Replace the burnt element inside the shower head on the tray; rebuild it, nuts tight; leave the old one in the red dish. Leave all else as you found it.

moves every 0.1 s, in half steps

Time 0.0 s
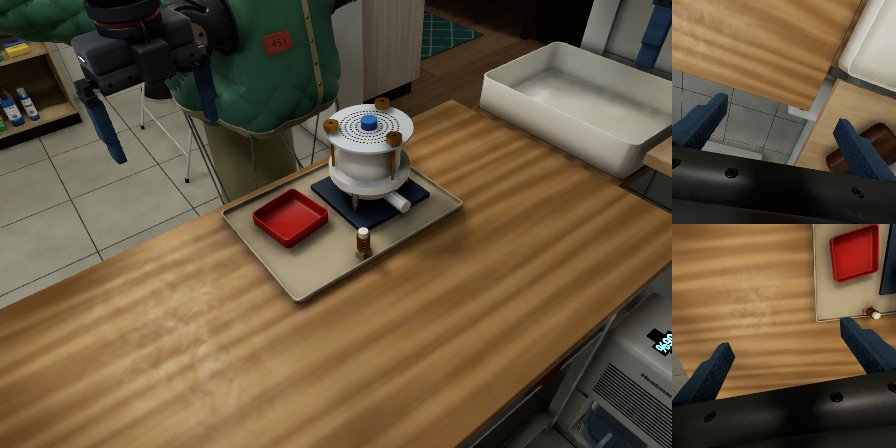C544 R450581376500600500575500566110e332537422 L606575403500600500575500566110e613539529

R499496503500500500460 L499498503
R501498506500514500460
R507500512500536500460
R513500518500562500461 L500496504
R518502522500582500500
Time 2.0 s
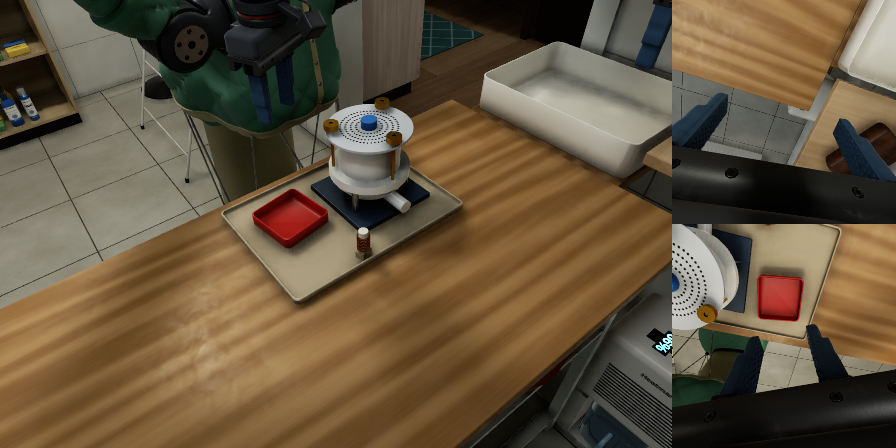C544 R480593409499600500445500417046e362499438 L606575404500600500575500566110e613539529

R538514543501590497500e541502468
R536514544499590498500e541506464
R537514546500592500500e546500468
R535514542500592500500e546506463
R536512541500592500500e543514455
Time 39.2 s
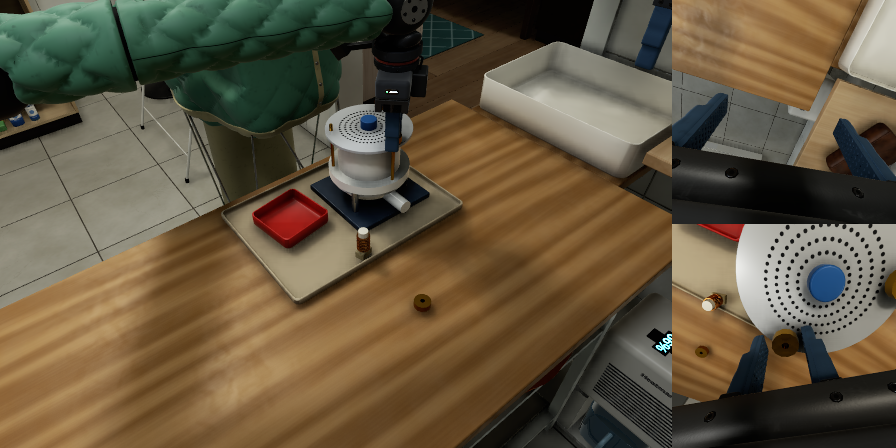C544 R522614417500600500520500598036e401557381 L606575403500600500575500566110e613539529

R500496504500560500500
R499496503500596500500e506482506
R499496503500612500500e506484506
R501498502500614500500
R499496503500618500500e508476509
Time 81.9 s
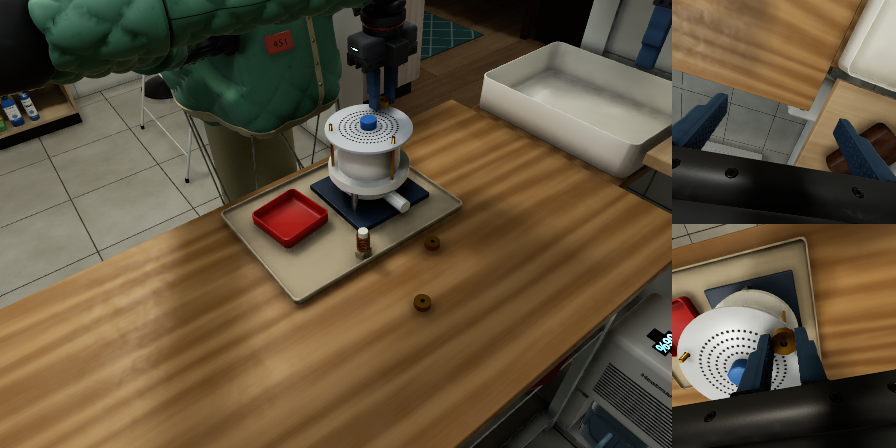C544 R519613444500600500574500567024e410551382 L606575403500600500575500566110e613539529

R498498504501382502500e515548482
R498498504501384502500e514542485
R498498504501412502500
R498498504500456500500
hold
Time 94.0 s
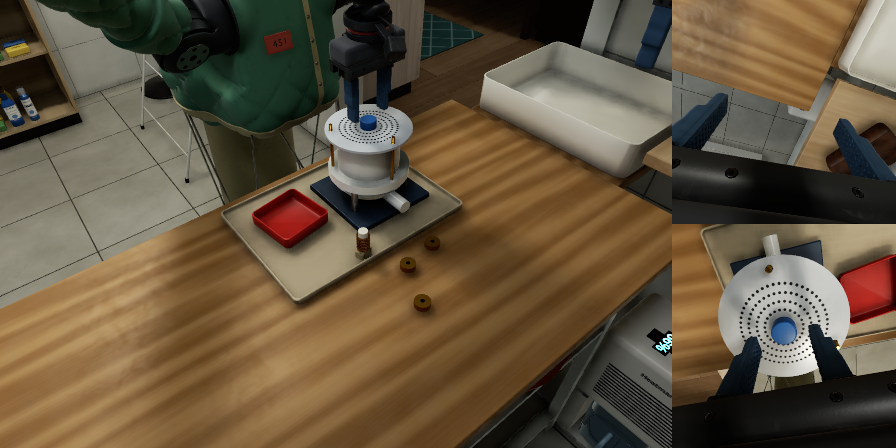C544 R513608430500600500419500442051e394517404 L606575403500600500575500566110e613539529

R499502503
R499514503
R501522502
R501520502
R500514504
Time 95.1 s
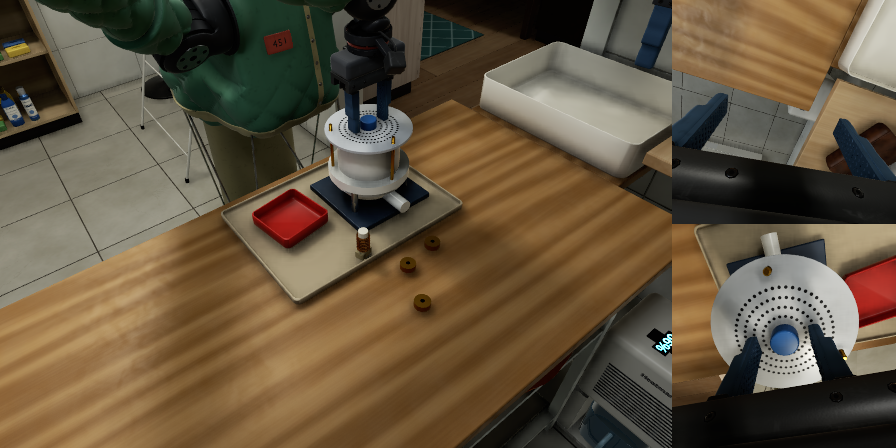C544 R513614430500600501419500442043e396518403 L606575403500600500575500566110e613539529

R499496503
hold
hold
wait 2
R499482503
R499466503
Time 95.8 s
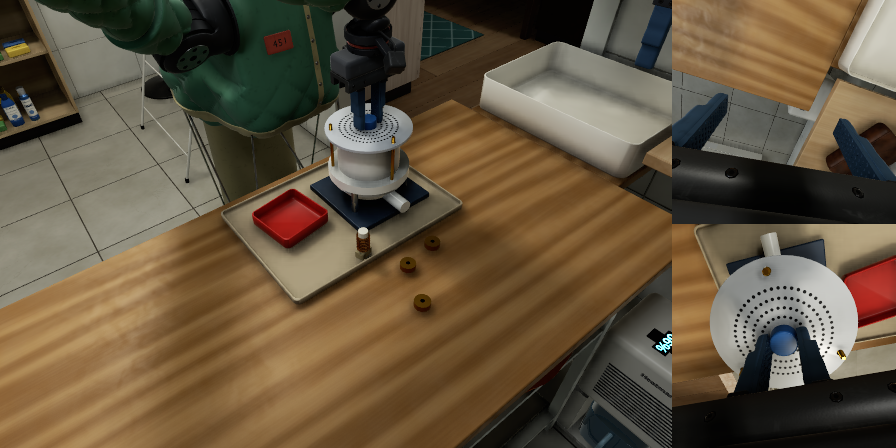C544 R513613430500600501419500442027e395518403 L606575403500600500575500566110e613539529

R499452503e497498502
R495448499e492500502
R478456487e476508498
R460468473e455520495
R434480453e427540491
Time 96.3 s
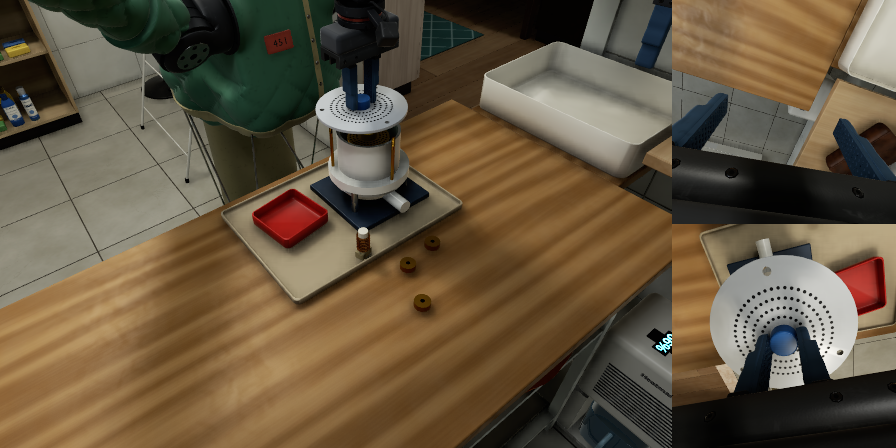C544 R508602427500600501419500442027e387518404 L607575404500600500575500566110e613539529

R416490438e409556489
R405498431e401568490
R402508431e402574492
R406516433e408578495
R405520431e409588496
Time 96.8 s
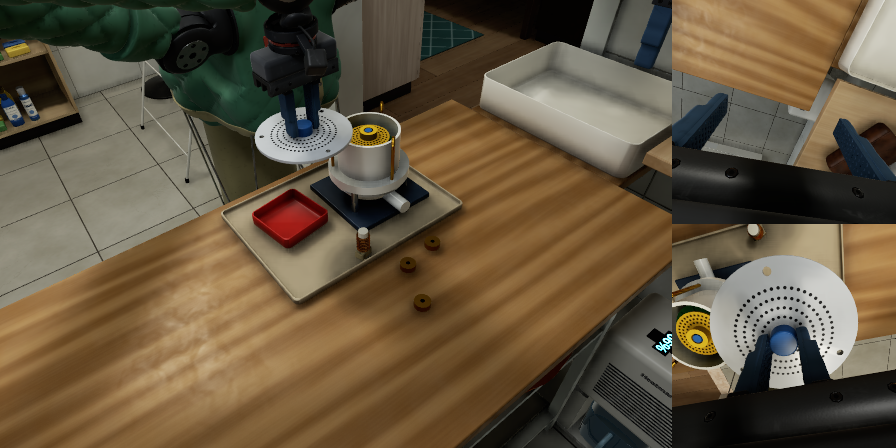C544 R485603409501600501419501442027e358537404 L606574403500600500575500566110e613539529

R408526432e416592500
R408534432e419600502
R409542434
R412546436
R416558438
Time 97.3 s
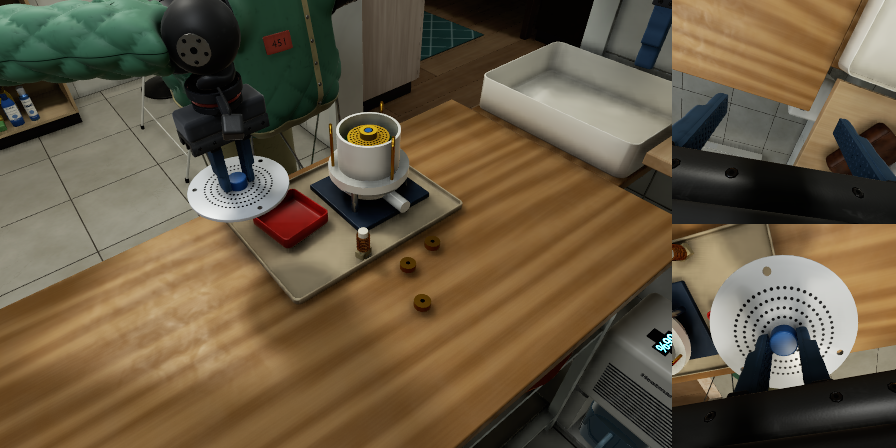C544 R461614391501600501419501442027e335564406 L606575403500600500575500566110e613539529

R422566444
R431580451
R442586458
R459592471
R474594483
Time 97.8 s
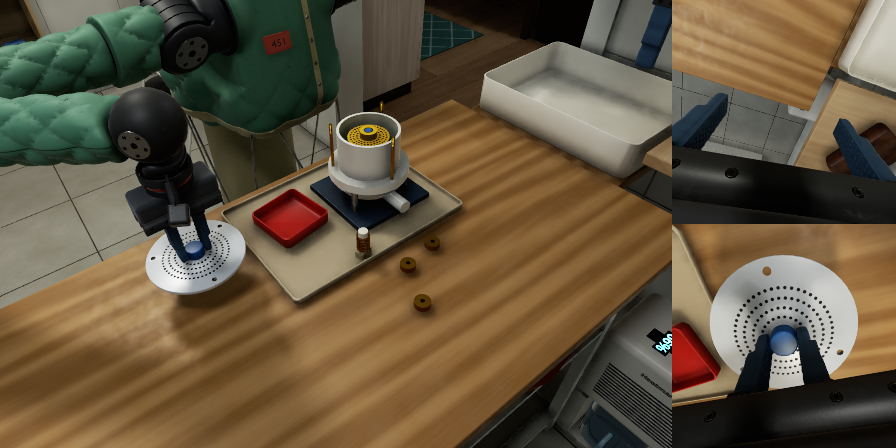C544 R444636378500600501419501442027e323592410 L606575403500600500575500566110e613539529

R490574495
R496554500
R499534503
R499520503
R499510503
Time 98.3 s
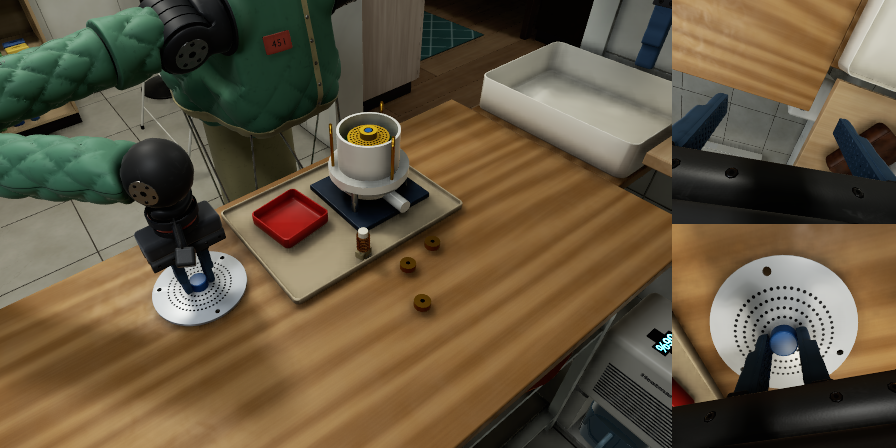C544 R443650377500600501419500442027e321598412 L606575404500600500575500566110e613539529

hold
hold
R499498503500500500524
hold
hold
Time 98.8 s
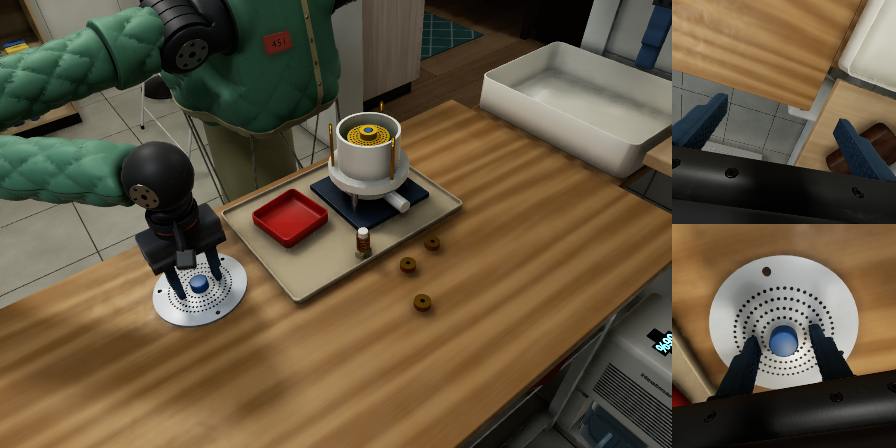C544 R443650377500600501419500442051e321598412 L606575403500600500575500566110e613539529

hold
R499484503
R499466503
R502446503
R504430507
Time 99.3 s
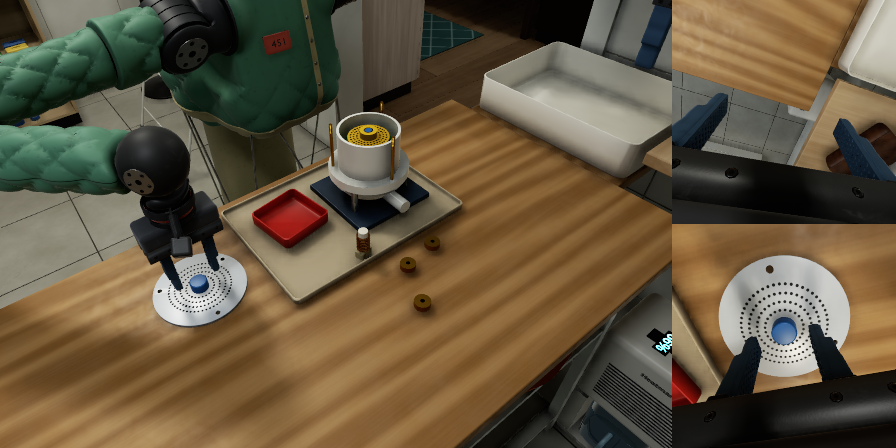C544 R443643377500600500419500442051e321597411 L606575403500600500575500566110e613539529

R518418517e523442484
R541416534e537414476
R563418551
R577424561
R584430566
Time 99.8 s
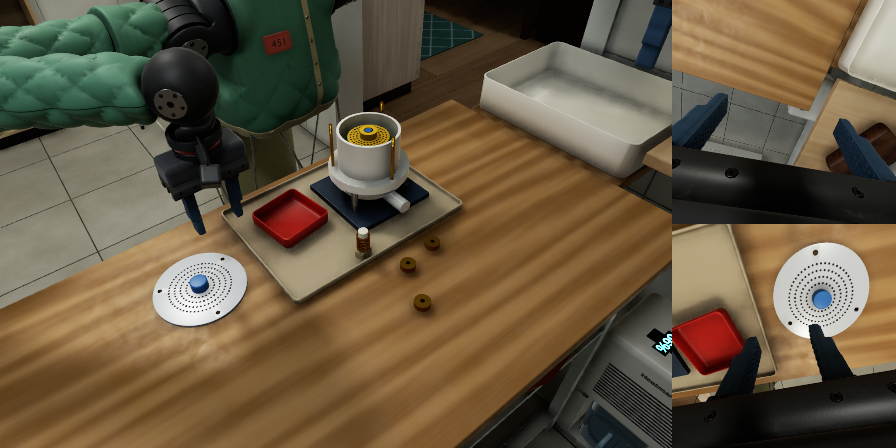C544 R457623388500600500419500442051e330575407 L607575404500600500575500566110e613539529

R588436568e583374475
R590442572e590382478
R591450573e597388483
R593454572e602394487
R593456572e609404490
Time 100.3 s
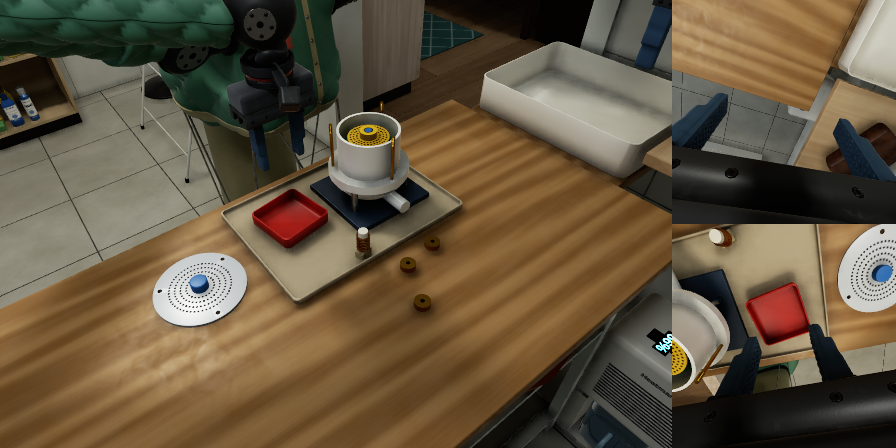C544 R481610406499600500419500442051e353544403 L606575403500600500575500566110e613539529

R596458573e612410493
R597462575e615418496
R597468575e619424500
R594476574e620434502
R581488565e608452500
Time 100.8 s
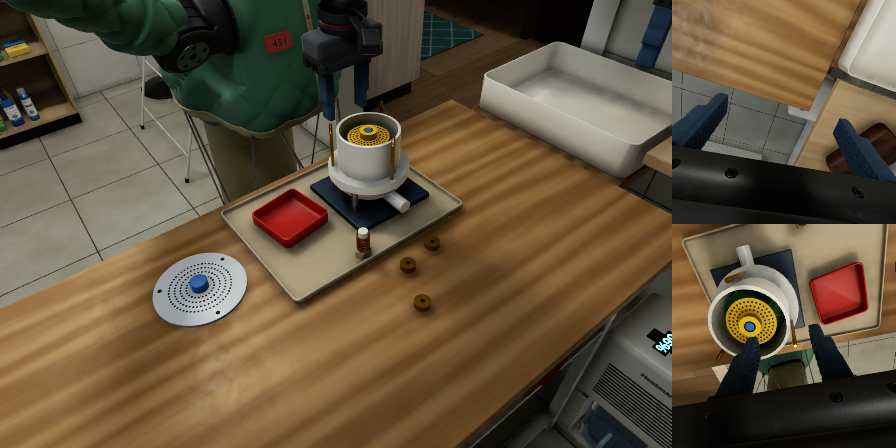C544 R505602425499600500419500442051e381521404 L607575404500600500575500566110e613539529

R563500551e588470498
R539518530e564490494
R518536515e543506486
R503546505e531516481
R499548503e525518480
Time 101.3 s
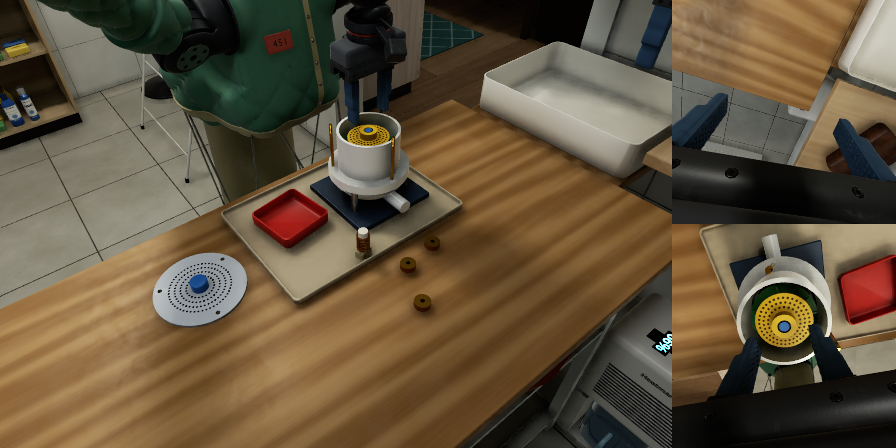C544 R513611430500600501419500442051e395517404 L606574403500600500575500566110e613539529

R499534503e523516484
R501514502
hold
R499496503
hold
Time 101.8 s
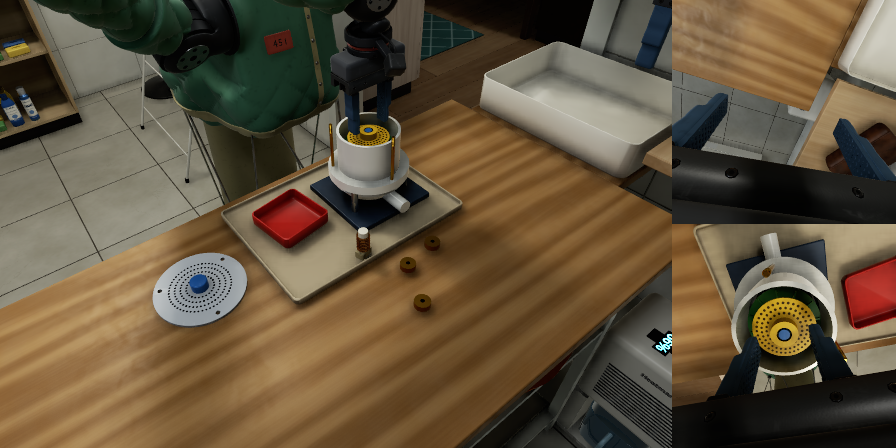C544 R513614430500600501419500442051e396519402 L606575404500600500575500566110e613539529

R499502503
R501514502
R501520502
R501516502
R500510504
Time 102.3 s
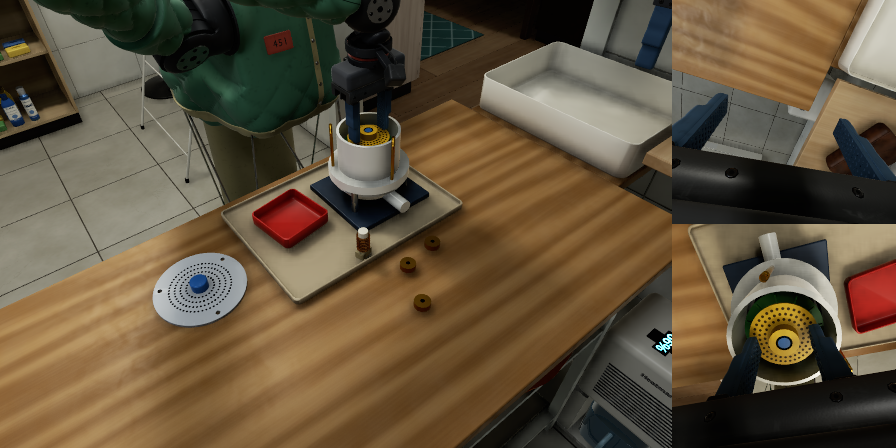C544 R513618430500600501419500442051e397519401 L606575403500600500575500566110e613539529

hold
hold
R499496503
hold
R499496503498500501470
hold
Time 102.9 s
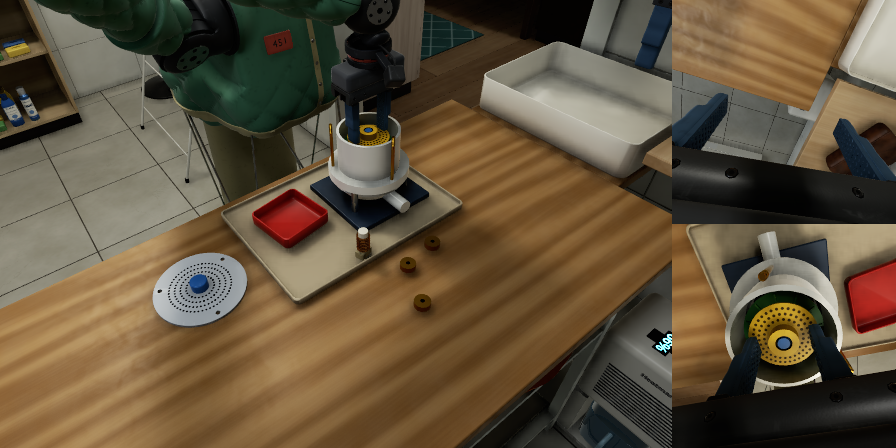C544 R513618430500600500419500442041e398519402 L606575403500600500575500566110e613539529

hold
hold
hold
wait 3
R501482502
R501462502e497502499
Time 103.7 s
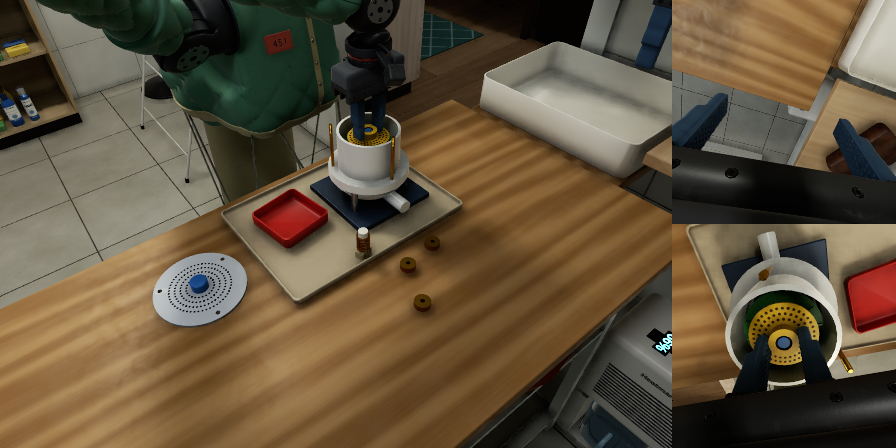C544 R513617430500600500419500442029e397519402 L606575403500600500575500566110e613539529

R499446503e492500502
R500442500
R500450484
R498462462500500500500
R493474427
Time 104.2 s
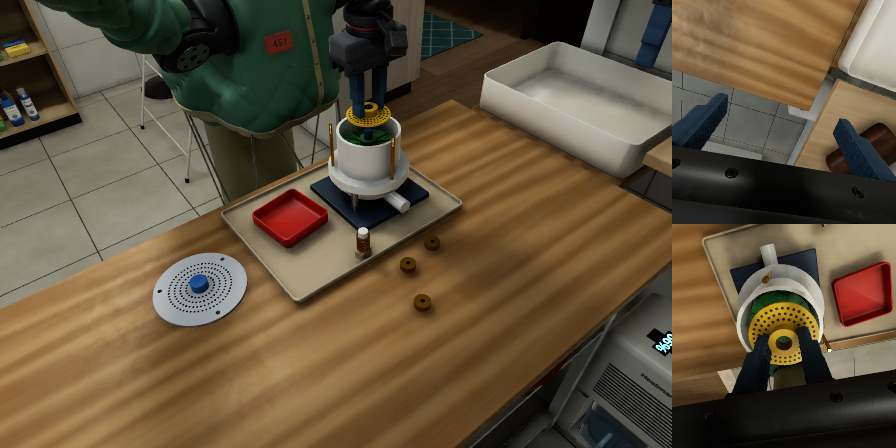C544 R512605426500600500419500442029e392518404 L606574404500600500575500566110e613539529

R490486398e480538475
R489498381e483546468
R489512378e491544470
R490526380e500542472
R491542384e507544470
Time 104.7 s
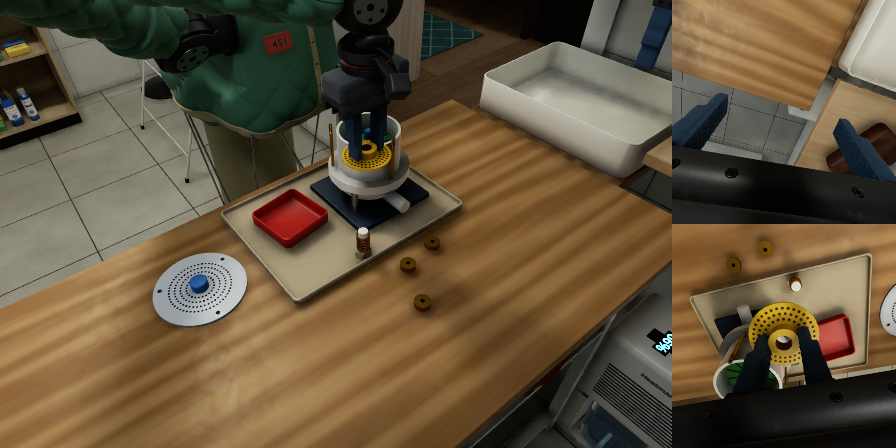C544 R510607396500600501419500442029e385528398 L606575403500600500575500566110e613539529

R491558393e513546467
R492576402e519548465
R494590420e524548467
R495602438e529550466
R499608459e534548468
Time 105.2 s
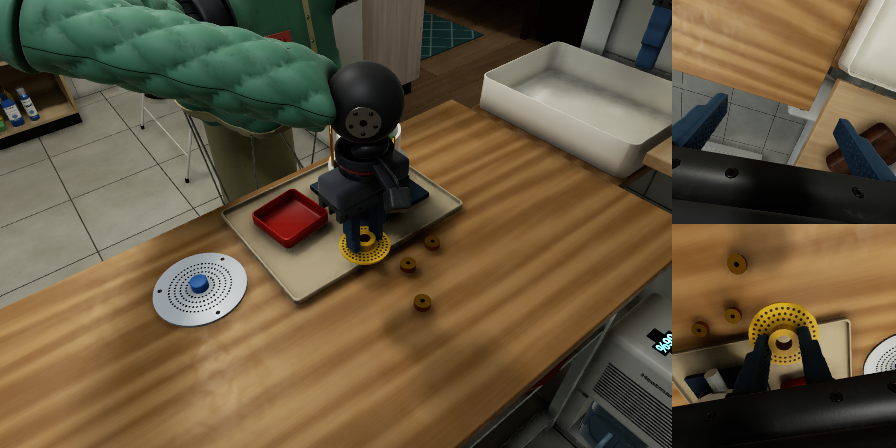C544 R508628371500600501419500442029e387540391 L606575403500600500575500566110e613539529

R499606475e534544470
R498586489e530536477
R500560500e526528482
R500540504
R499524503
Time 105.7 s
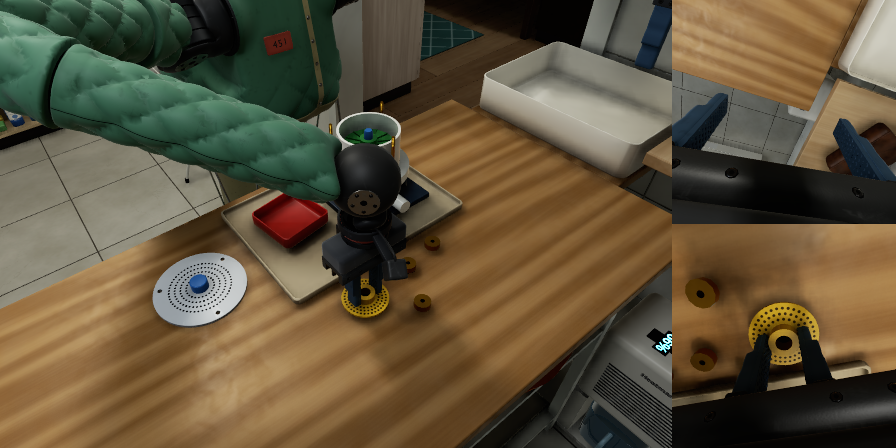C544 R508649368500600500419500442029e391547387 L606575403500600500575500566110e613539529

R499510503
hold
hold
R501500502500500500521
hold
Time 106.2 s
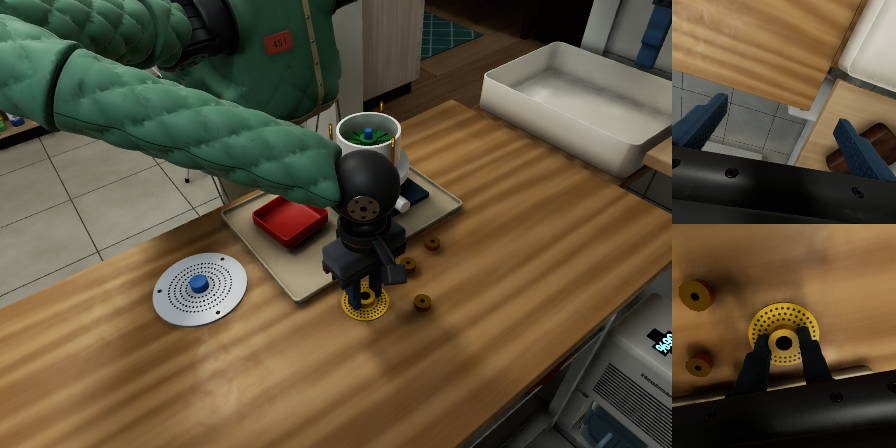C544 R508651367500600500419500442039e391547386 L606575404500600500575500566110e613539529

hold
hold
R500484504
R500464504
R500438504
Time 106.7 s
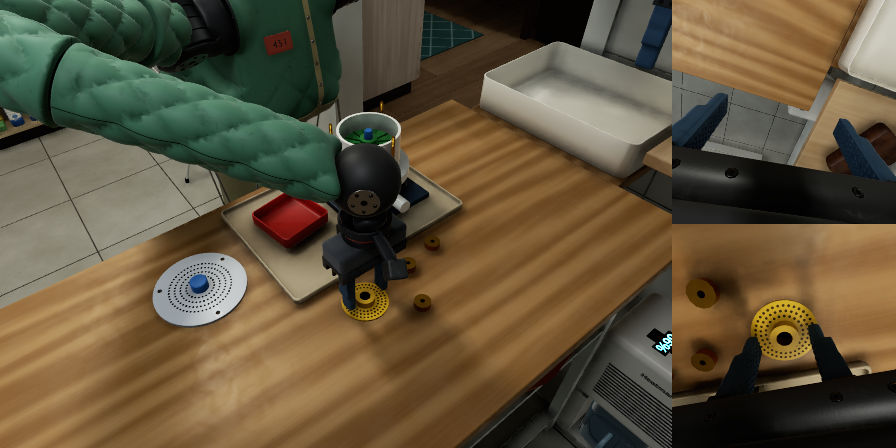C544 R508647368500600500419500442050e391546387 L606575403500600500575500566110e613539529

R500412507e496480509
R501392521e492474514
R502388538e496468516
R505394558
R506406576
